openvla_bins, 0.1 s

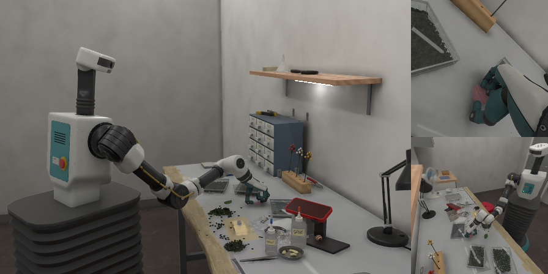R 226 295 1785, 3 98 20, 97 -7 23, 18, tips 17 23 106, 17 68 107, 6 43 71, -10 40 63, -21 39 56. Camera 656, -3 -98 -20

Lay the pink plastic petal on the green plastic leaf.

128 125 128 128 128 128 40 128 128 128 128 128 128 128 128 128 128 128 128 128 129 127
